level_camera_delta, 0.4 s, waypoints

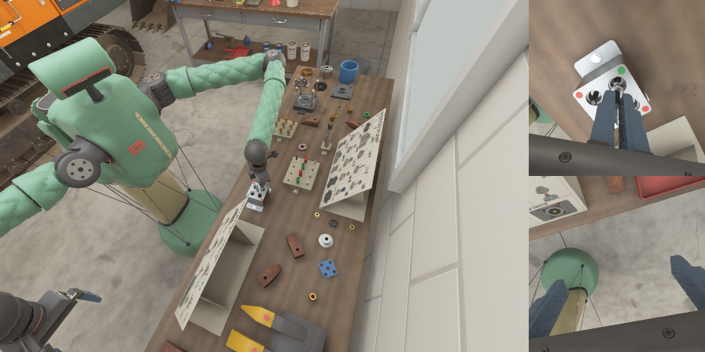R -500 625 19, 0 100 0, -42 0 -91, 110. L -83 863 544, 0 100 0, 40 0 -92, 6. Base. Camera 984, -7 83 56, 100 8 0

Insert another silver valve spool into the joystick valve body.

R500500500500500500500 L500530499500500500494 B500500500
